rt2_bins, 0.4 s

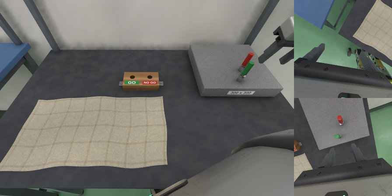R 275 -516 194, 25 -13 -96, -48 -88 -1, 52. L 323 409 226, 17 -2 -98, -11 -99 0, 110. Base. Head -24 52. Camera 109 -31 452, 56 -25 -79, -41 -91 0

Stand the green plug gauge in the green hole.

0 150 129 122 126 124 134 134 128 128 128 128 128 128 0 128 128 128 128 128
